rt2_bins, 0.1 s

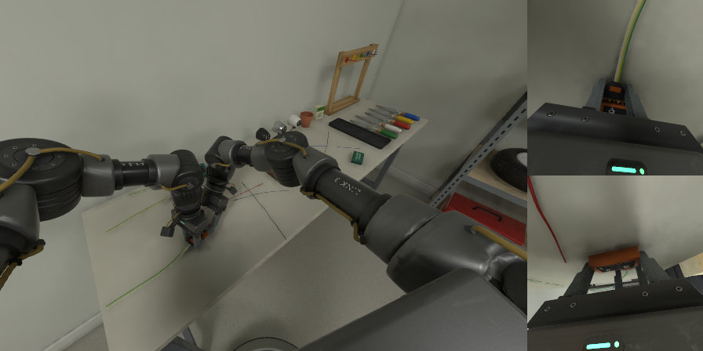R 561 43 822, -37 53 -76, -82 -58 -1, 79. L 509 82 814, -12 17 -98, 81 59 0, 34. Base. Head -20 43. Camera 128 -28 1412, 68 -25 -69, -34 -94 0

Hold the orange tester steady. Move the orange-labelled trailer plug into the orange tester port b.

0 127 129 125 128 128 128 94 130 125 128 125 126 130 198 128 128 128 128 128
